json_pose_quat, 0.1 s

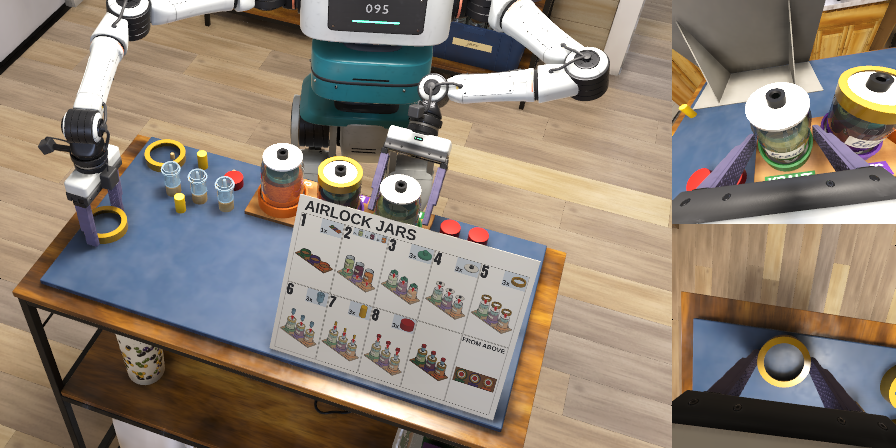R 509 -536 31, 0 0 -100, -95 30 0, 89. L 480 65 79, 73 -23 -64, -30 -95 0, 103. Base. Camera 1689 -67 1318, -69 0 -73, -4 100 4
{"right": {"position": [0.509, -0.536, 0.031], "rotation": [0.001, -0.593, 0.806, -0.001], "gripper": 0.089}, "left": {"position": [0.480, 0.065, 0.079], "rotation": [0.064, 0.896, -0.137, 0.417], "gripper": 0.103}, "base": [0.000, 0.000, 0.000]}

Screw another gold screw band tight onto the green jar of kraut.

{"right": {"gripper": 0.075}, "left": {"rotation": [0.064, 0.896, -0.138, 0.416], "gripper": 0.076}}
